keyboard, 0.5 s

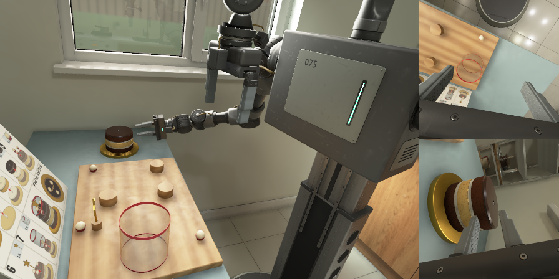R -265 516 1082, -96 17 -24, -16 -99 -4, 33. L 53 166 509, 0 100 0, 53 0 -85, 110. Base. Camera 615, 5 43 90, 99 -12 0

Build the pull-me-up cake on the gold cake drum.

R> a1 r26 s2
